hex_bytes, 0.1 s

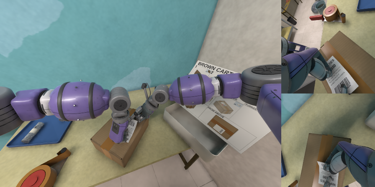R -53 413 312, -81 46 -37, 23 83 52, 0, tips 16 37 124, 17 51 126, 6 45 63, -10 43 56. L -75 427 247, 30 87 38, 49 -49 73, 0, tips 14 -38 124, 18 -49 125, 6 -44 68, -10 -41 61. Base. Camera 547, 0 60 80, 100 0 0

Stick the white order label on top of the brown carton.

800800800800800800E348008008007FE82B7F480080081A80080081A800800800800800800FFF800800800800800800800800800800800800800800800
